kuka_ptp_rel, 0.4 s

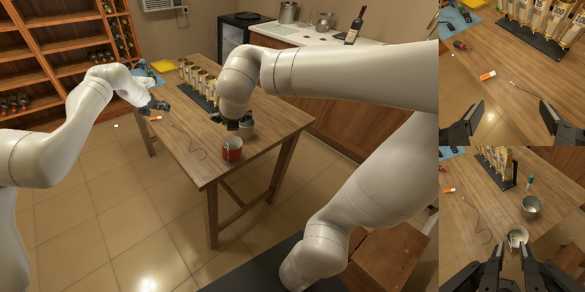R joints 36 -3 15 112 36 50 -64, 488 -312 234, 54 -26 -80, -42 -91 1, 26. L joints 33 55 9 37 -16 49 13, 788 -121 162, 52 -39 -76, -60 -80 0, 85. Camera 17 -37 650, 64 -32 -70, -45 -89 0

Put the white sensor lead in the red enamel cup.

R: PTP_REL {A1 2.69, A2 4.46, A3 -4.08, A4 3.94, A5 7.57, A6 1.91, A7 -21.80}
R: GRIP(33.6)
